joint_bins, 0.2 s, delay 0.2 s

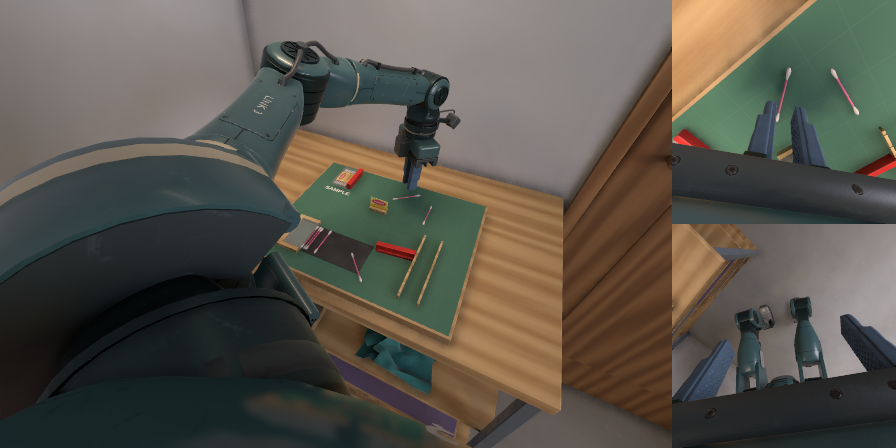R joints 108 36 -84 120 -69 97 -94, 338 -98 261, 0 0 -100, 0 -100 0, 110. L joints 94 53 -114 54 105 -75 -21, 542 492 69, -1 0 -100, -34 -94 0, 17. Torso joints 367. Base. Head 58 43. Camera 73 70 500, 39 62 -68, 85 -53 0

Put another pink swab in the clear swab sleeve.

128 128 128 128 128 128 128 255 119 126 130 123 129 134 126 39 128 128 128 128 128 128
